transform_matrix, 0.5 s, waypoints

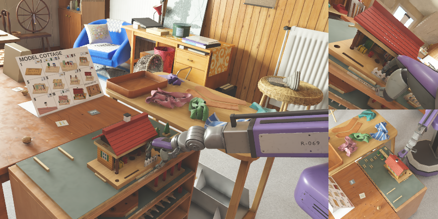R 564 411 43, 18 14 -97, 90 38 23, 37, tips 15 23 122, 24 74 123, 7 77 123, -9 31 78, -18 32 70. Base. Camera -225 813 692, 80 -42 -43, -42 -90 10
matrix: -0.403 0.897 0.184 0.564 0.913 0.381 0.144 0.411 0.059 0.226 -0.972 0.043; gripper: 0.037; thumb: 0.015 0.023 0.122; index: 0.024 0.074 0.123; middle: 0.007 0.077 0.123; ring: -0.009 0.031 0.078; little: -0.018 0.032 0.070
base: 0.000 0.000 0.000

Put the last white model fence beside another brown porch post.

matrix: -0.403 0.896 0.184 0.550 0.913 0.381 0.144 0.406 0.059 0.226 -0.972 0.077; gripper: 0.036; thumb: 0.015 0.022 0.122; index: 0.023 0.073 0.123; middle: 0.007 0.073 0.123
